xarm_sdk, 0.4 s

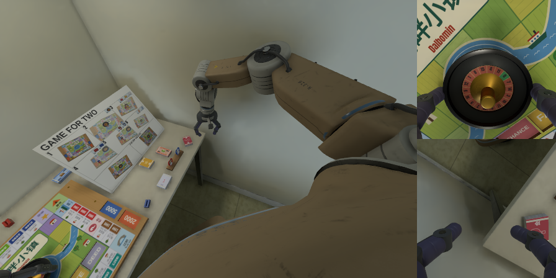R 495 -260 106, 0 0 -100, 34 94 0, 58, tips 0 -38 146, 0 37 146. L 289 459 51, 0 0 -100, -3 -100 0, 97, tips 0 58 146, 0 -55 147. Base. Camera 87 -36 633, 55 -31 -78, -49 -87 0
right.set_servo_cartesian([494.7, -260.4, 105.8, 179.9, 0.1, 159.9])
right.set_gripper_position(389)
right.move_thumb(0.0, -37.8, 146.0)
right.move_index(0.0, 36.5, 146.5)
left.set_servo_cartesian([288.9, 458.8, 51.4, 179.9, -0.2, -1.9])
left.set_gripper_position(651)
left.move_thumb(0.0, 58.3, 145.9)
left.move_index(0.0, -54.9, 146.8)
base.move(0.0, 0.0, 0.0)

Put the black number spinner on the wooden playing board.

right.set_servo_cartesian([494.8, -260.3, 105.8, 179.9, 0.0, 159.9])
right.set_gripper_position(392)
right.move_thumb(0.0, -38.0, 146.2)
right.move_index(0.0, 37.5, 146.5)
left.set_servo_cartesian([289.7, 461.7, 48.2, 179.9, -0.2, -1.9])
left.set_gripper_position(551)
left.move_thumb(0.0, 41.0, 146.5)
left.move_index(0.0, -28.1, 145.8)
base.move(0.0, -0.1, 0.0)
